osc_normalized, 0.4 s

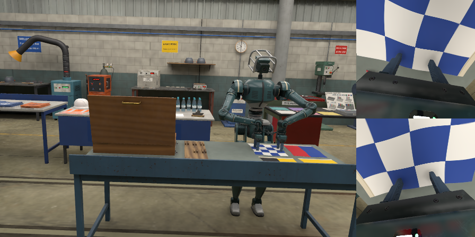R 390 -89 4, -1 0 -100, 100 -2 -1, 70. L 401 101 4, 0 -1 -100, -100 3 0, 70. Base. Camera 2498 -752 663, -98 0 -20, 0 100 3

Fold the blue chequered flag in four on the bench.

[-0.004, -0.002, -0.006, 0.000, 0.000, 0.000, -0.27, -0.002, -0.001, -0.029, 0.000, 0.000, 0.000, -0.27, 0.000, 0.000, 0.000]
